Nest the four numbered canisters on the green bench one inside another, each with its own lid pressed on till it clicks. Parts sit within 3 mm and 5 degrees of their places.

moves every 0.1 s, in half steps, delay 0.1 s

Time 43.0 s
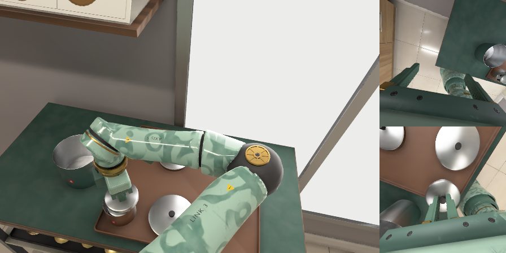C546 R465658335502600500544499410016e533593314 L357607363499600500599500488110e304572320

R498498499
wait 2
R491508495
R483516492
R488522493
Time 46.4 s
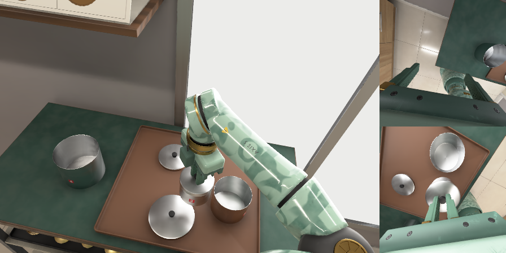C546 R515639339500600500545500411016e553591278 L357607363500600500599500488110e304572320

R575486505
R575488505
R569496506
R559504506
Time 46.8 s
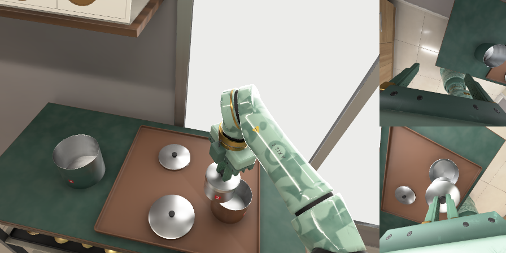C546 R531636340500600500545500411016e554592272 L357607363500600500599500488110e304572320

R540512504
R523514500
R510508500
R503502500
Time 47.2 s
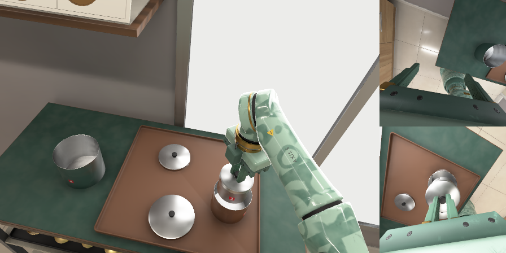C546 R538639340501600500545499410016e555594270 L357607363500600500599500488110e304572320

hold
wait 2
R503506500
R506516502
R504524501
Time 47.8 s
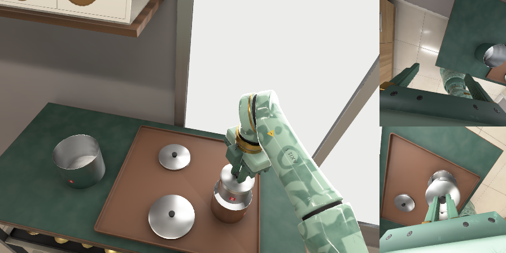C546 R539640341501600500545499411016e555594270 L357607363500600500599500488110e304572320

R502528501
R500530500501500498500
R500528500
R500528497
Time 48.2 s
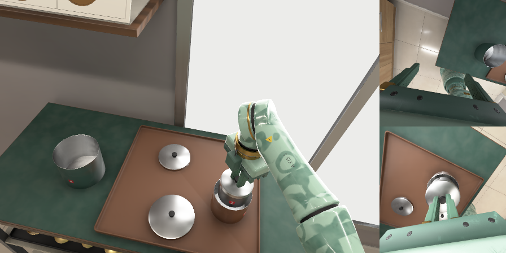C546 R539646341501600500545499411016e555596270 L357607363499600500599500488110e304572320

R500530497
R498532499
R500530500
R500528500
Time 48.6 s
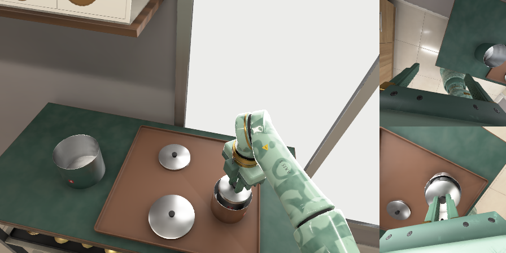C546 R539653341502600500545499411016e555598270 L357607363499600500599500488110e304572320

R500528497e502500501
R500526497e500498500
R500520500
hold
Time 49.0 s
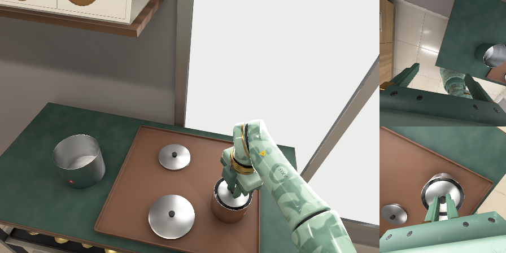C546 R539660341502600500545500411016e555598270 L357607363500600500599500488110e304572320

R500502500
R498498499
hold
hold
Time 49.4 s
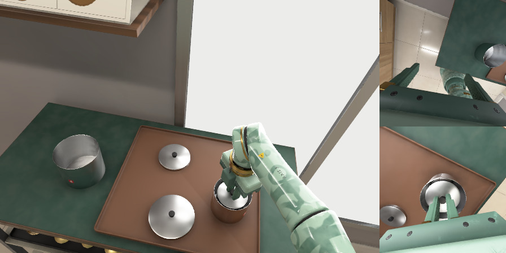C546 R539662341502600500545500411016e555598270 L357607363500600500599500488110e304572320

hold
R498500499
R497504498
R497506498
R500506497500500500520
hold
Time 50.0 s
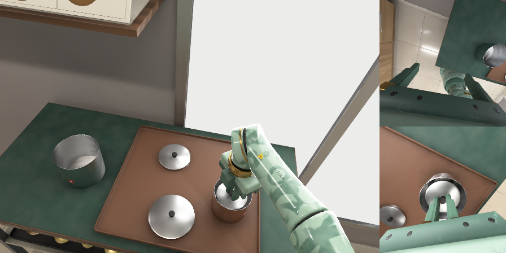C546 R539663341502600500545500411016e555599270 L357607363499600500599500488110e304572320

R500500500
hold
R500496500
R501476498
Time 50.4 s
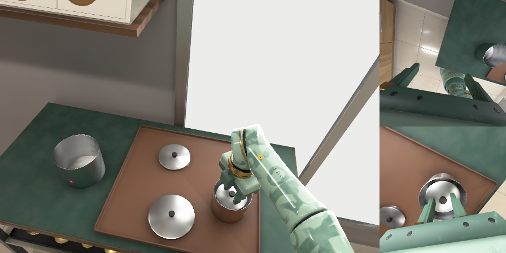C546 R539663341501600500545499411036e555599270 L357607363500600500599500488110e304572320

R498454499
R492454504
R484470513
R470484532
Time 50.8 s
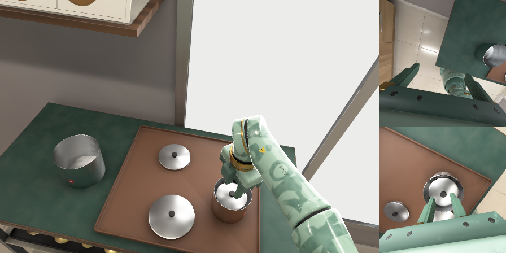C546 R538656342502600500545500411036e555597270 L357607363500600500599500488110e304572320

R454492548499500502500
R440498560
R433502569
R431506571
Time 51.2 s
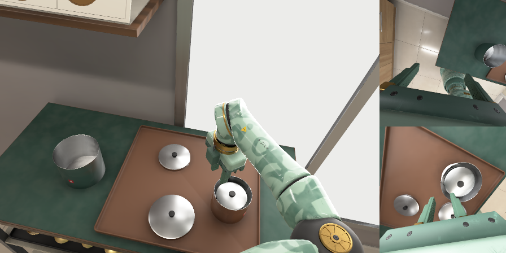C546 R527654353501600500545499411036e552594282 L357607363499600500599501488110e304572320

R431508571
R431510571
R430512572
R431514571
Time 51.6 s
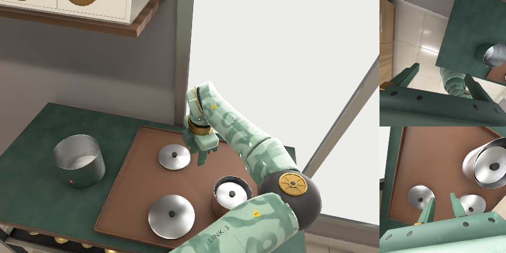C546 R513657368501600499545499411036e544592300 L357607363499600500599501488110e304572320

R434518568
R444522558
R457524545
R477524525
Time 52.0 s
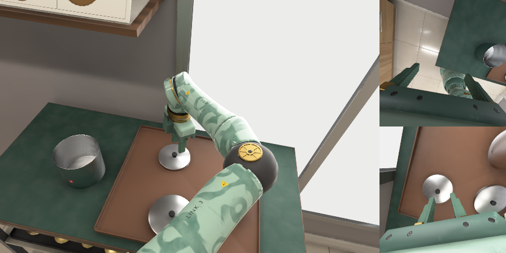C546 R499661381501600499545499411036e532594315 L357607363499600500599501488110e304572320

R493524509
R502516501
hold
R501498498
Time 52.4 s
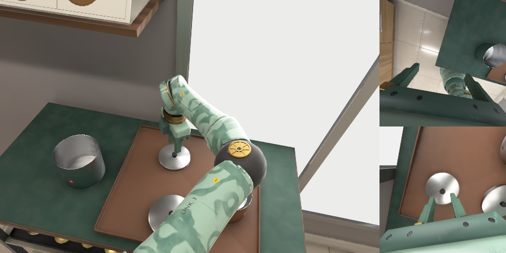C546 R498666383501600500545500411036e528597319 L357607363499600500599500488110e304572320

hold
hold
hold
R500528500
R500554500
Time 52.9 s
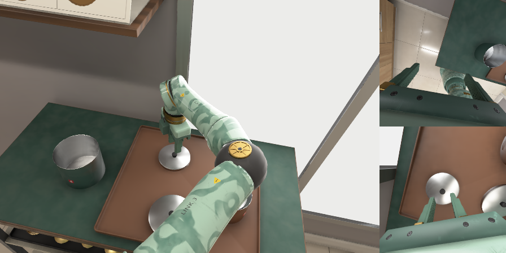C546 R498665383501600500545500411036e529597318 L357607363500600500599500488110e304572320

R500560500
R500548500
R498526499
R498508499
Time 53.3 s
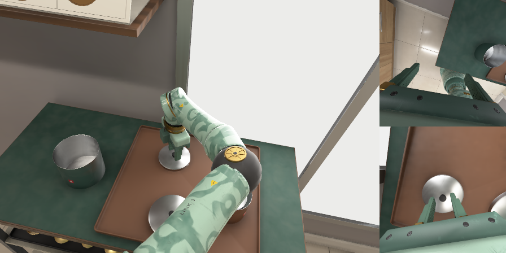C546 R498677383501600500545500411036e528603319 L357607363500600500599500488110e304572320

hold
R500498497500500500464
hold
hold
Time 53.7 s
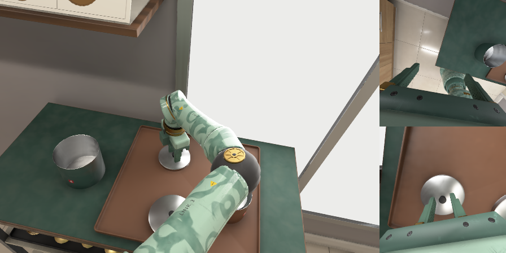C546 R497678383501600500545500411020e528604319 L357607363500600500599500488110e304572320

R500500500
R500496500
R501476498
R502452497
R510428487
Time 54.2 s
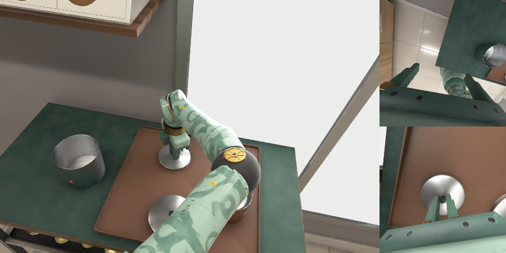C546 R498676383501600500545500411017e528603319 L357607363500600500599500488110e304572320

R521418476
R538420461
R554434448
R565454437
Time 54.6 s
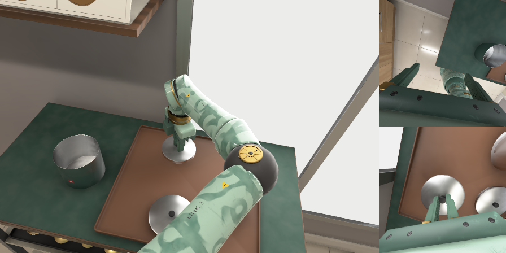C546 R502660379501600501545500411017e533594314 L357607363500600500599500488110e304572320

R572472432
R574484429
R575492427
R575496427
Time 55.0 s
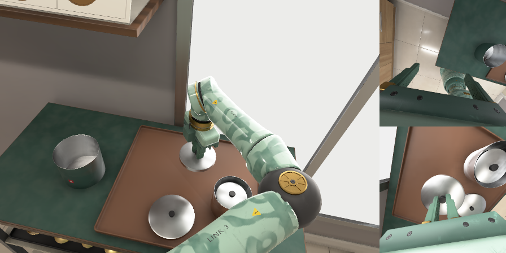C546 R517653366501600501545500411017e545591298 L357607363500600500599500488110e304572320

R574498429
R570498433
R564498438
R547498453
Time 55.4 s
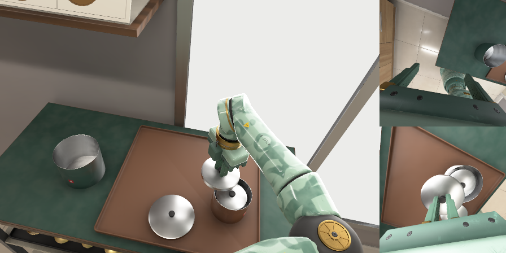C546 R532652351501600500545500410017e553594281 L357607363500600500599500488110e304572320

R532500469
R517500485
hold
hold
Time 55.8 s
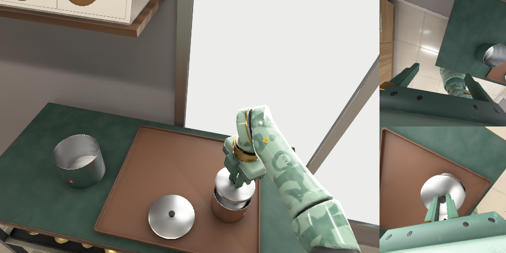C546 R540652344501600500545500410017e555596273 L357607363500600500599500488110e304572320

hold
hold
R494506485
R490512474
R493518479
